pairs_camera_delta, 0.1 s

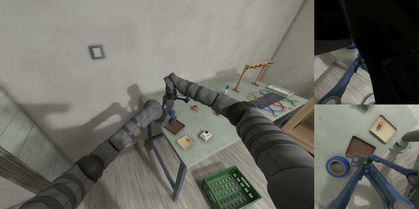R 78 80 763, 0 79 61, -18 60 -78, 15. L 76 109 767, 39 34 86, 78 37 -50, 43. Camera 641, 0 -80 -60

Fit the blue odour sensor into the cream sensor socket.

R: position x=+0 y=+3 z=+2 grip=-15 | L: position x=+0 y=-1 z=-1 rotation rx=+0.2 ry=+0.0 rz=-0.1 grip=-10
